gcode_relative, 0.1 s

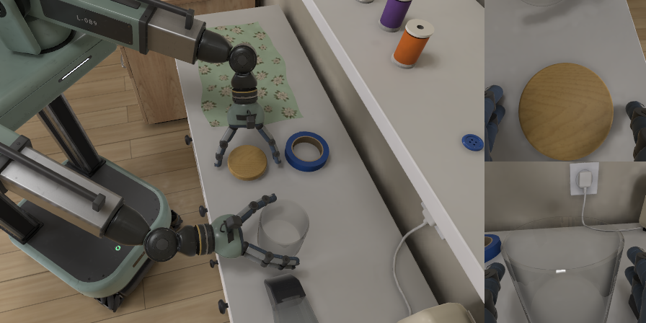R 760 81 864, 70 68 -21, 69 -72 0, 126, tips 0 -75 146, 12 74 147, -12 74 147. L 600 223 827, 33 -43 -84, -80 -60 0, 126, tips 0 75 145, 12 -74 147, -12 -74 147. Camera 831 -211 1550, -28 48 -83, 86 51 1

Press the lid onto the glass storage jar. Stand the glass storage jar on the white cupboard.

T1 M100 (thumb) 0.0 2.5 0.0
T1 M100 (index) 0.0 -3.0 0.0
T1 M100 (middle) 0.0 -3.0 0.0
T2 M100 (thumb) 0.0 -2.5 0.0
T2 M100 (index) 0.0 3.0 0.0
T2 M100 (middle) 0.0 3.0 0.0
